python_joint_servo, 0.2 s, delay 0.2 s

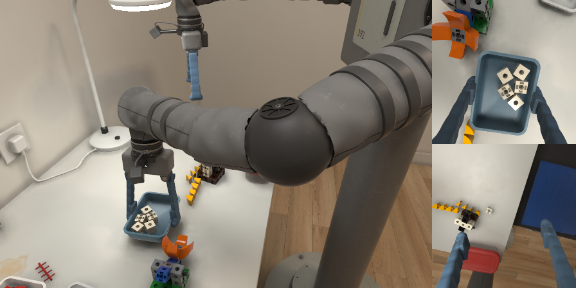R joints 88 37 -87 104 125 -112 93, 513 -147 224, 0 0 -100, 16 -99 0, 124. L joints 72 28 -90 79 -144 103 -80, 593 191 51, 3 17 -99, 98 -18 0, 89. Camera 437 672 553, 2 -84 -54, -100 0 -2
right.servo_j([1.527, 0.653, -1.521, 1.809, 2.180, -1.954, 1.631])
right.gripper.move(0.124)
left.servo_j([1.248, 0.490, -1.563, 1.370, -2.515, 1.798, -1.389])
left.gripper.move(0.089)

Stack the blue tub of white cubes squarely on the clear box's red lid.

left.servo_j([1.338, 0.504, -1.558, 1.643, -2.535, 1.998, -1.261])
left.gripper.move(0.083)
